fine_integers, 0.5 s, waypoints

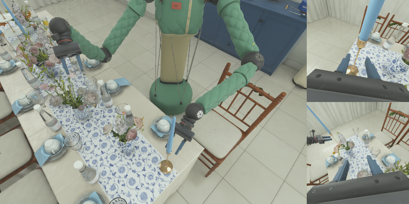R 780 -550 424, 71 33 -62, 44 -90 1, 54. L 1054 -74 186, 73 -49 -47, -56 -83 0, 44. Camera 1365 -144 954, -61 -3 -79, -5 100 -1
78017,-55005,42426,-26046,-6072,-12650,5373,105409,-7439,18610,23605,-7204,14143,4419

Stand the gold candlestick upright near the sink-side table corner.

77956,-55004,42474,-26050,-6069,-12651,5373,99109,-3351,23271,23505,-7220,14141,4719
